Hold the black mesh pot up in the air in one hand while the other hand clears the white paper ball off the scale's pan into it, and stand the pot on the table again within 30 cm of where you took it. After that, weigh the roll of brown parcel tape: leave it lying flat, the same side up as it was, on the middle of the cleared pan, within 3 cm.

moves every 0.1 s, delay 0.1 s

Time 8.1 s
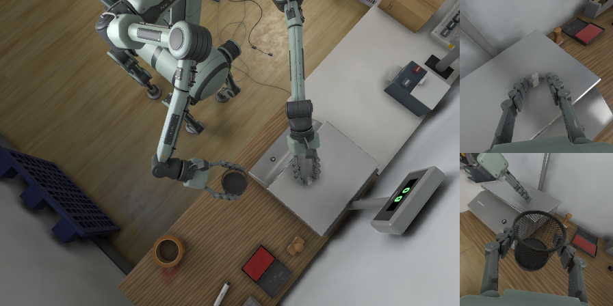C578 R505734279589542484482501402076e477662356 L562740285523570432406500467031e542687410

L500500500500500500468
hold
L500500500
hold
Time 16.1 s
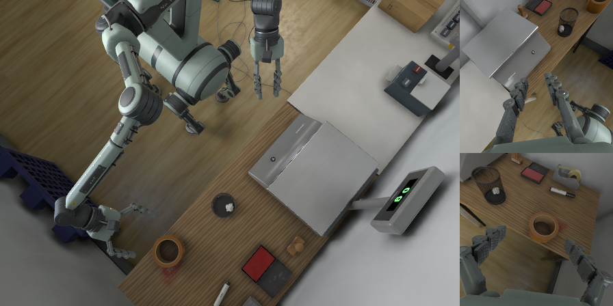C578 R431741237562573471457501410116e443677319 L531713351510580441401500483038e554653469

R506518489 L517498542
R508510495 L515498536501498500500
R503504499 L512499528501498500500
L507500515e499502515
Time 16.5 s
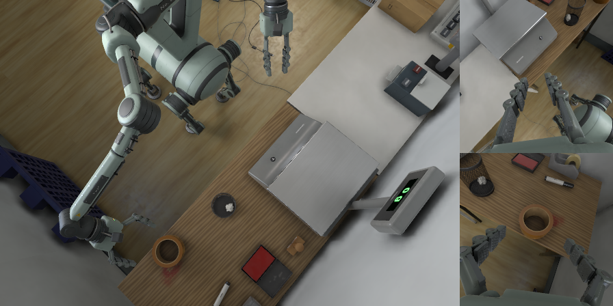C578 R432747232560574470455500411116e443680317 L538712369512580442402500480038e557659487

L503500504e498498503
hold
L500500500501499500500
hold
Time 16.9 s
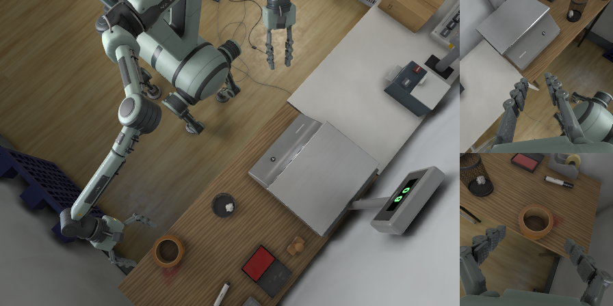C578 R432747233560574470455500411116e443680317 L539712371512581442402500480038e557658487

hold
R506507497
R513515494
R518522492
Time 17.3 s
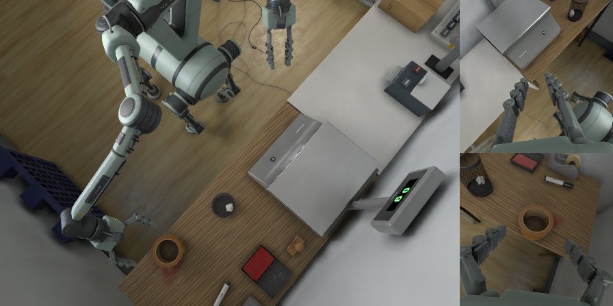C578 R434749232560574470455500411116e444682317 L539712371512581443402500479038e557658487

R520525491
R520524491
R518522492
R516520493
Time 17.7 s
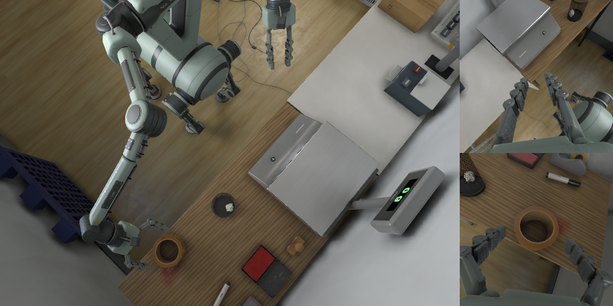C578 R442760228560574470455500411116e446689316 L539712371512581443402500479038e557658487

R513517494500500501477
R511512495
R507509497
R504505498
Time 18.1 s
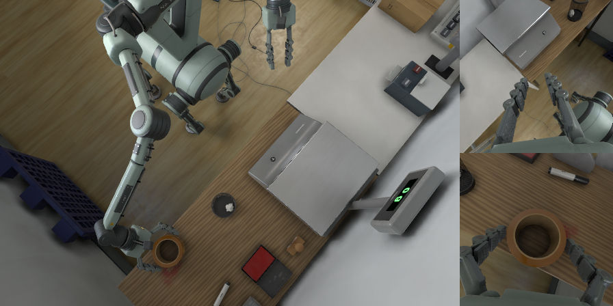C578 R448767225560575471456500410111e447694315 L539712371512581443402500479038e557658487

hold
hold
R500500501500500500490
R500501501500500500490
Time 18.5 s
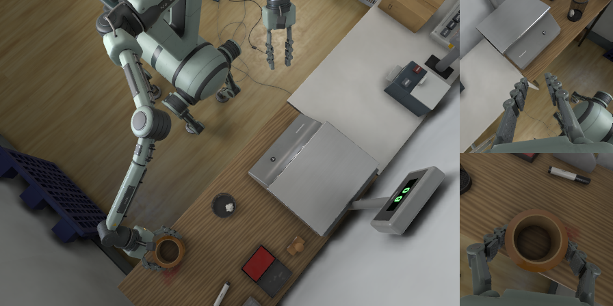C578 R448767225560575470455500410100e447694315 L539712371512581443402500479038e557658487

R500501500
hold
hold
R503494501499500499500
R506487502
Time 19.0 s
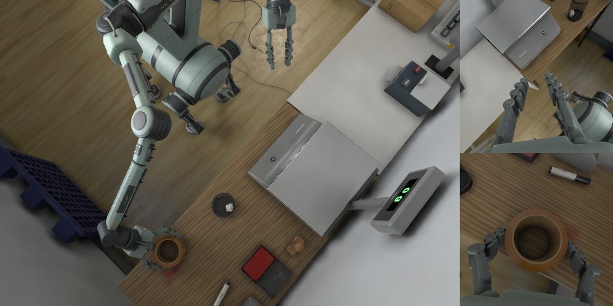C578 R449767225560574470455500410100e447693316 L539712371512581443402500479038e557658487

R508479504
R509475505500499500500
R509475505500498500500
R509478504
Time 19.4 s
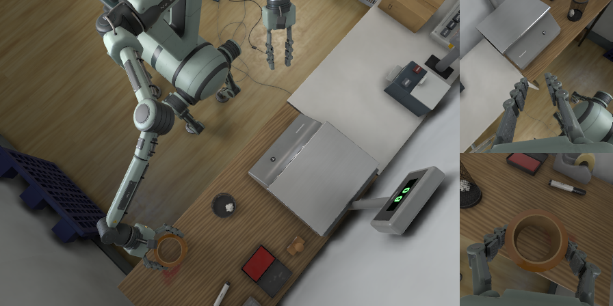C578 R453757227560574470457500410100e451687319 L539712371512581443402500479038e557658487

R505487502
hold
R500500500
hold
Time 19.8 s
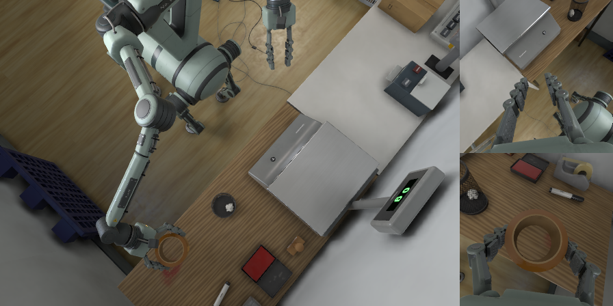C578 R454754228561574471457500410100e452685319 L539712371512581443402500479038e557658487

R502498501
R510493505500499500500
R520487509500498500500
R529481514500497501500
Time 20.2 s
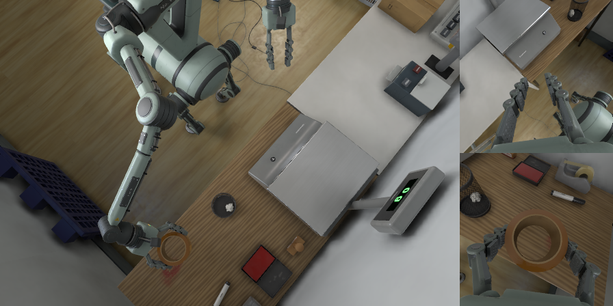C578 R458751230561574471458500409100e455683322 L539712371512581443402500479038e557658487

R535478517500496501500
R540475519500496500500
R541475520501495500500
R543476521501495500500
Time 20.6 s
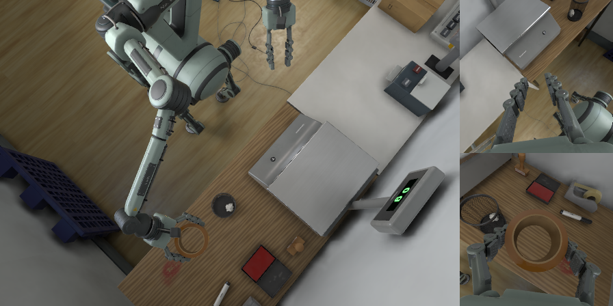C578 R476741238562574475464499407100e465677331 L539712371512581443402500479038e557658487

R544478521500495500500
R545482522500495500500
R546486523500495499500
R547490523500495499500
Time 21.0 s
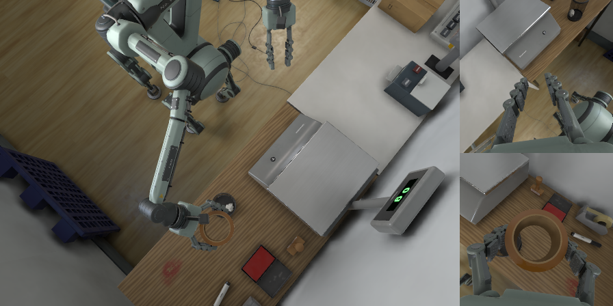C578 R496733247564574480471499404100e474673342 L539712371512581443402500479038e557658487

R548493523501495500500
R549496523500495500500
R548499524500495500500
R548500524500495500500
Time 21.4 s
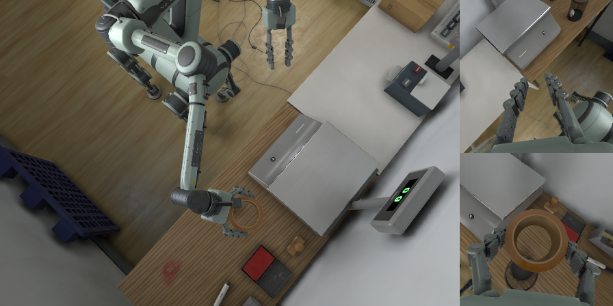C578 R518731258565575485478500402100e481674351 L539712371512581443402500479038e557658487

R548500523500495499500
R549500524500495499500
R548499524500495500500
R548499524500495500500
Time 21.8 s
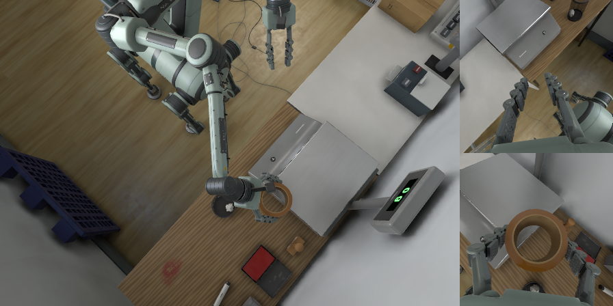C578 R540731268566575490485500401100e486677358 L539712371512581443402500479038e557658487

R547499523500495499500
R547500523500495499500
R545499522500495500500
R542499521500496500500
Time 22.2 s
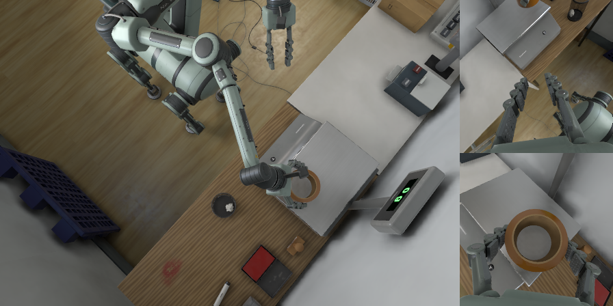C578 R561731278566575496493500400100e489682360 L539712371512581443402500479038e557658487

R538500518500496499500
R533504515500496499500
R526510512
R516516508500499499500
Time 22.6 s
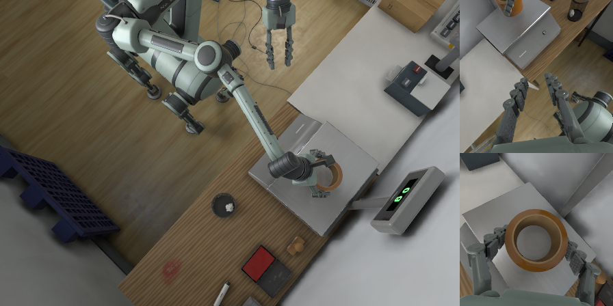C578 R576733285566575499498500400100e489687357 L539712371512581443402500479038e557658487

R508518504
R502517500
R500513499
R499507500
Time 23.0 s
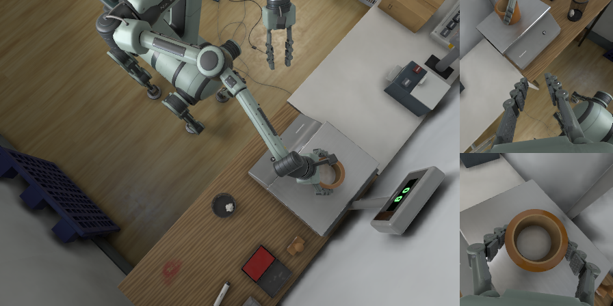C578 R578741286567574500499500400100e490691357 L539712371512581443402500479038e557658487

hold
R500500500
hold
hold
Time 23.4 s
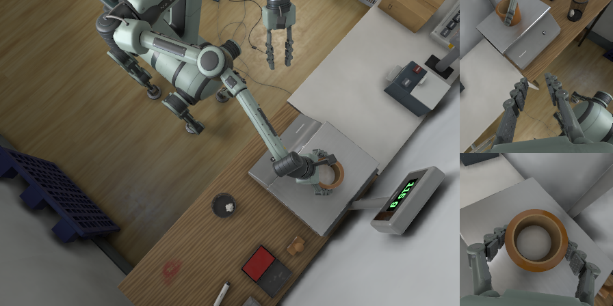C578 R578741286567575499499500400100e490691357 L539712371512581443402500479038e557658487

R500501500500499500516
hold
R500501500500500500500
hold
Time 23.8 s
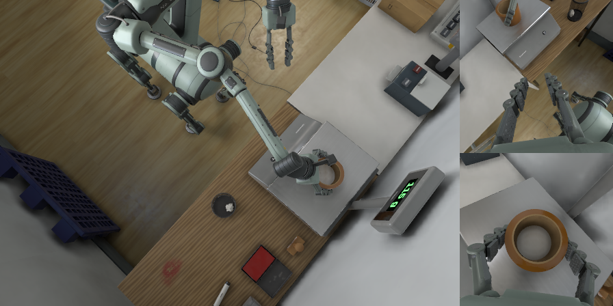C578 R578741286567575500499500400100e490691357 L539712371512581443402500479038e557658487

hold
hold
R500499500
hold
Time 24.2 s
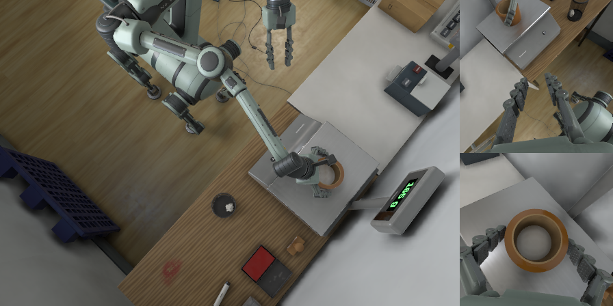C578 R578741286567575500499500400116e490691357 L539712371512581443402500479038e557658487

R498498499
R493492500
R486484500
R480477500
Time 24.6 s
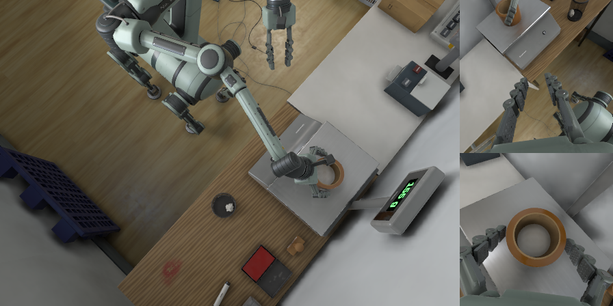C578 R575738286567574499499500400116e490688359 L539712371512581443402500479038e557658487

R476473500
R473470500
R472467501
R474470500
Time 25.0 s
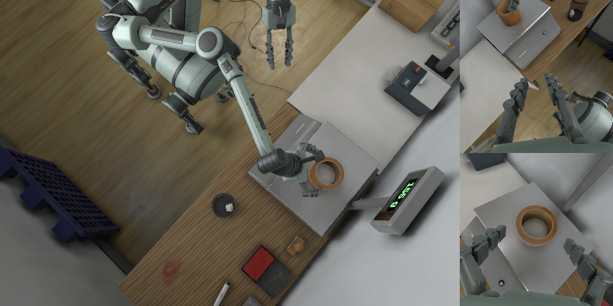C578 R563725286567574499499500400116e490678366 L539712371512581443402500479038e557658487

R479477500
R488487500
hold
hold
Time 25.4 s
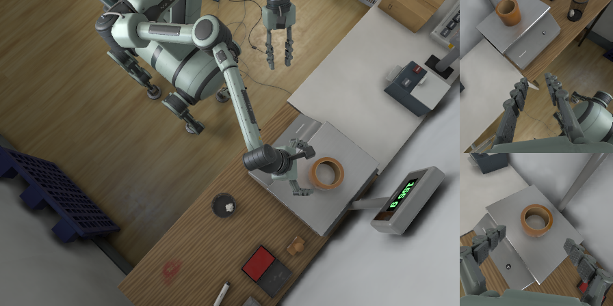C578 R558718286567574499499500400116e489674367 L539712371512581443402500479038e557658487

hold
hold
hold
hold
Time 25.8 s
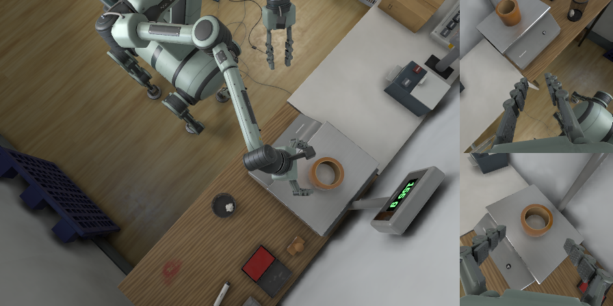C578 R558718286567575500499500400116e489674367 L539712371512581443402500479038e557658487

hold
hold
hold
hold
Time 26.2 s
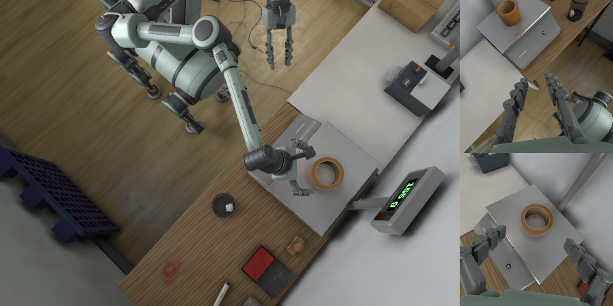C578 R558718286567575500499500400116e489674367 L539712371512581443402500479038e557658487

done
